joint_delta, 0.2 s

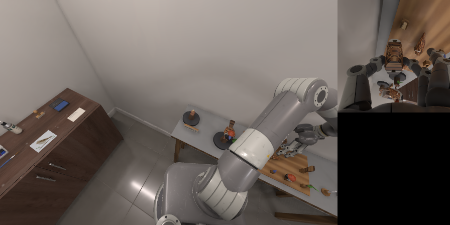R joints 37 60 -46 81 30 91 63, 386 -505 971, 18 28 -94, -98 14 -14, 40, tips 0 -33 175, 30 94 176, 0 31 178, -30 95 176. Torso joints 861. Base. Camera 13 161 1719, 57 4 -82, 7 -100 0

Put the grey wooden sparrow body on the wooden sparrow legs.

R482436544570481480375485t500513496i500500500m500479494r500500500
